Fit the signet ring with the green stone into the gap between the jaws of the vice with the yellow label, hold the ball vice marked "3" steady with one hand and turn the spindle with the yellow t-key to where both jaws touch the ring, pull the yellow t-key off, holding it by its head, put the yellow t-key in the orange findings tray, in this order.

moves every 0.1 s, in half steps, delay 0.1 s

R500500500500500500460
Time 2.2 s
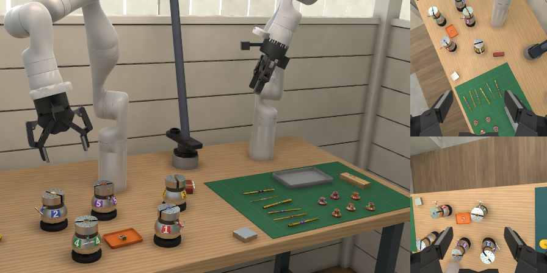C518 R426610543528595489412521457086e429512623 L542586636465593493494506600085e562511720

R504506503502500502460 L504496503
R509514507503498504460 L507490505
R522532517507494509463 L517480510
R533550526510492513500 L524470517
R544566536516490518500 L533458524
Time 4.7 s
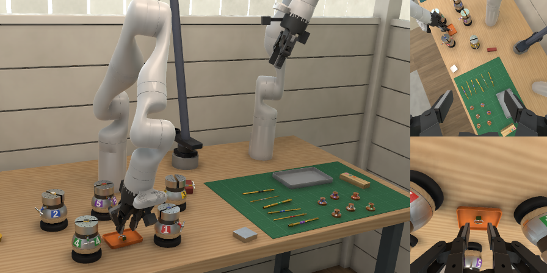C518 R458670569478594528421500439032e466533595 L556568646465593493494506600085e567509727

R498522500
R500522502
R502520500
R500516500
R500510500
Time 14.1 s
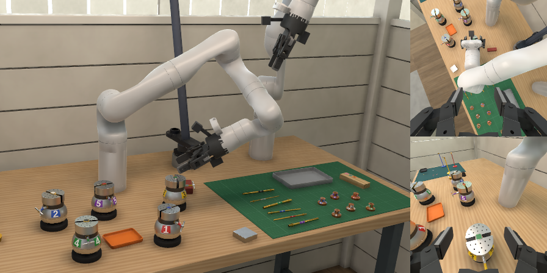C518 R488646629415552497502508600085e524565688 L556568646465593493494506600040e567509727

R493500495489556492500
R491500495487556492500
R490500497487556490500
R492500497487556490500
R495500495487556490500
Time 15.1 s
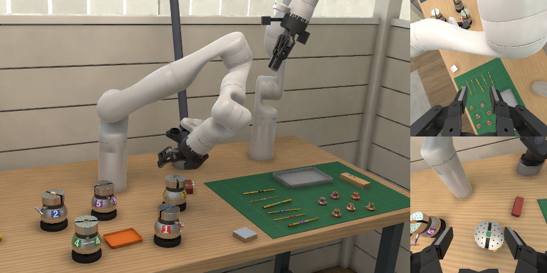C518 R484646627455570555587520546085e526561655 L556568646465593493494506600040e567509727

R495500493485554490500 L496510497504498503500
R495500493487556490500e485484458 L490522497510496503500
R495498493487556490500 L481546491519494509500
R495498491487554492500 L471564488528492514500
R495500491487554492500 L468584484536488515500
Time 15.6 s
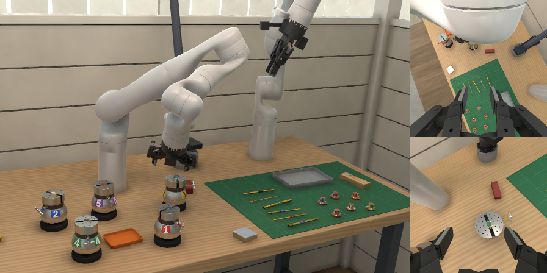C518 R482646625497581559598513486085e521555641 L553575644460592501490495599040e567512717

R495500491487554492500 L460592483540486517500e495546400
R495502493487552492500 L460598481542484520500
R495504493489548492500 L460598481542484520500
R498514498491536495500 L460596481542486520500
R504524503492526497500 L458596480542486520500
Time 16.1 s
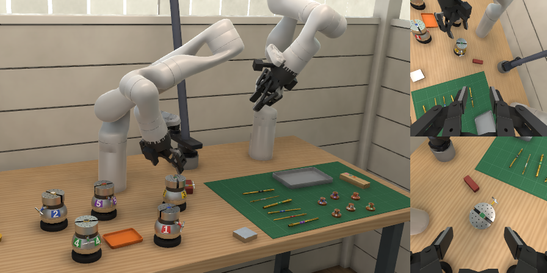C518 R481647623527586544582503443085e516550634 L543599640445580526482459589040e567524695

R505532507496514497500 L460596481542484520500
R505534507 L460596481542484520500
R505526505500500500500 L460596479542484520500e541606419
R503516504 L460596479542484520500e550614426
L460596479540484519500e549624434
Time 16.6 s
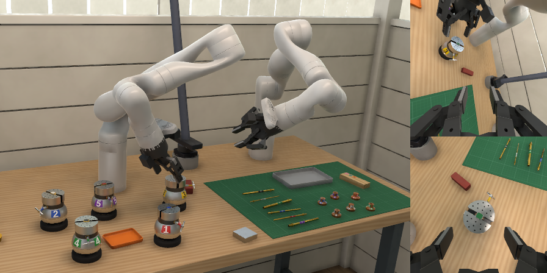C518 R483654624534586537575499433085e517554630 L531626634428553545482423562040e573551668

L458596480540484519500e542636441
L460594479542484520500e533644450
L460592479540484519500e533648462
L458582484534486517500e523630477
L461564489526488514500
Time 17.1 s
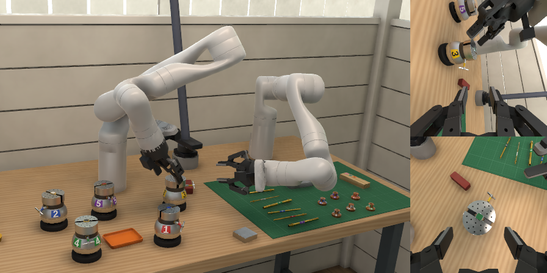C518 R483655624534586537575499433085e518554630 L520652629415520549491403524040e584590653

L464542497517490508500
L467526506512494504500
L477510505
L487506504500498500500
L494500501
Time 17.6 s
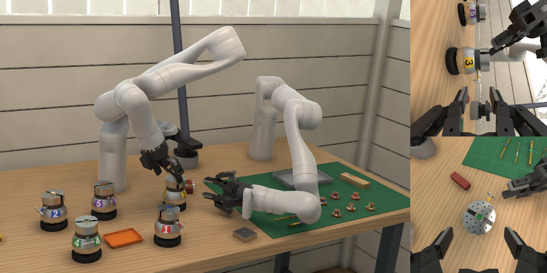C518 R483655624534586537575499433085e518554630 L511663628411506545497400508040e583606651

hold
hold
hold
R502504500 L497500504
R504510503 L491500505
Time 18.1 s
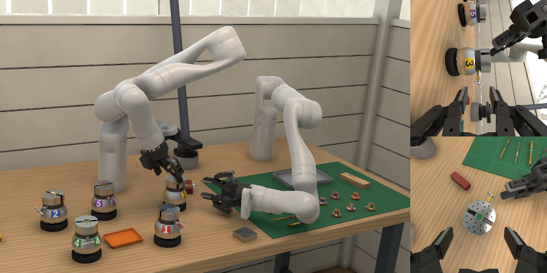C518 R483655624534586537575500433085e518554630 L510663629411506545497400508040e583605651

R505520505 L483502508
R507528507 L478500511
R507532509 L476500515
R507532507 L476502513
R507532507 L483502510
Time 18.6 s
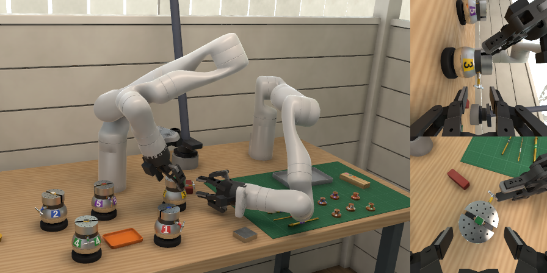C518 R484661626534586538575500434085e521560629 L506663631411506545497400508040e581603651

R507528507 L491502505
R503520504500502502500 L496500501
R502512502
R502506502
hold
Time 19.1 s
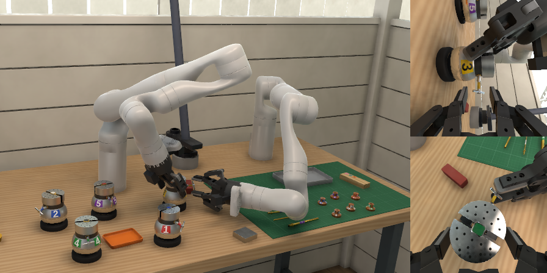C518 R486668627533587537574500433085e524566628 L503664633411506545497400508040e579602651

hold
R500498500500500500479
hold
R500500500
hold
